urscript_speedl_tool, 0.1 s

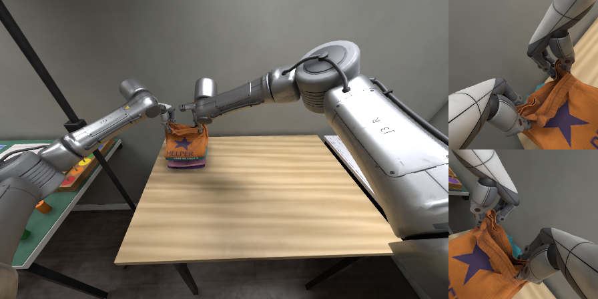R -113 407 629, 0 100 1, -35 -1 94, 3, tips 16 35 136, 27 52 135, 7 56 137, -12 52 132. L -242 407 625, 0 100 1, -29 1 -96, 4, tips 16 -36 135, 26 -55 136, 6 -57 137, -11 -52 132. Base. Camera 559, 0 65 76, 100 0 0

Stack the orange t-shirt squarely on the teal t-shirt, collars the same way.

speedl(in_tool([-0.014, 0.045, 0.051, 0.13, 0.04, -0.07]), a=5) # right
rq_move(255) # right
set_thumb([0.000, 0.000, 0.000]) # right
set_index([0.000, 0.000, 0.000]) # right
set_middle([0.000, 0.000, 0.000]) # right
set_ring([0.000, 0.000, 0.000]) # right
speedl(in_tool([-0.013, -0.055, 0.054, -0.09, -0.02, 0.00]), a=5) # left
rq_move(255) # left
set_thumb([0.000, 0.000, 0.000]) # left
set_index([0.000, 0.000, 0.000]) # left
set_middle([0.000, 0.000, 0.000]) # left
set_ring([0.000, 0.000, 0.000]) # left
set_base([0.000, 0.000, 0.00])
